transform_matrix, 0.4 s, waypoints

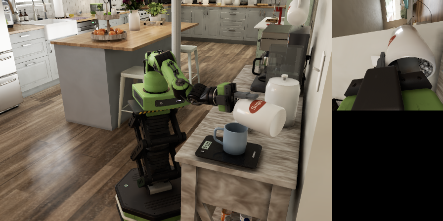R 763 84 235, 88 45 15, 15 5 -99, 12. Camera 1510 -500 593, -86 32 -40, 36 93 -1
matrix: 0.456 0.146 0.878 0.763 -0.890 0.048 0.454 0.084 0.024 -0.988 0.152 0.235; gripper: 0.012

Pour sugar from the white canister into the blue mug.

matrix: 0.448 -0.134 0.884 0.757 -0.894 -0.043 0.446 0.095 -0.022 -0.990 -0.139 0.254; gripper: 0.000
